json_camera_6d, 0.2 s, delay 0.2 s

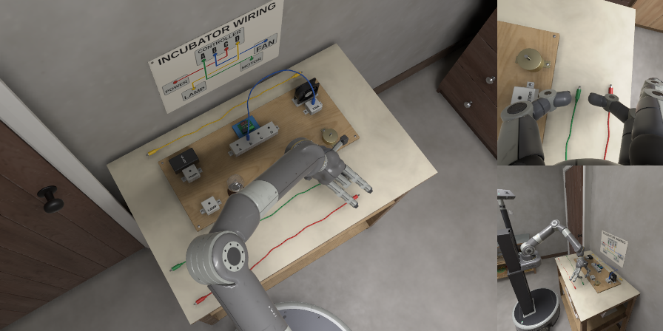R 272 9 1459, 46 11 88, 57 72 -39, 27, tips 0 -26 158, 30 116 164, 0 24 160, -30 122 159. Base. Camera 1453, 0 -35 -94
{"arm": {"position": [0.272, 0.009, 1.459], "rotation": [0.675, -0.688, -0.267, 0.574, 0.717, -0.395], "gripper": 0.027, "thumb": [0.000, -0.026, 0.158], "index": [0.030, 0.116, 0.164], "middle": [0.000, 0.024, 0.160], "ring": [-0.030, 0.122, 0.159]}, "base": [0.000, 0.000, 0.000]}

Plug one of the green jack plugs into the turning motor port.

{"arm": {"position": [0.270, 0.020, 1.477], "rotation": [0.537, -0.763, -0.359, 0.665, 0.645, -0.377], "gripper": 0.026, "thumb": [0.000, -0.026, 0.157], "index": [0.030, 0.122, 0.159], "middle": [0.000, 0.023, 0.160], "ring": [-0.030, 0.126, 0.156]}, "base": [0.000, 0.000, 0.000]}
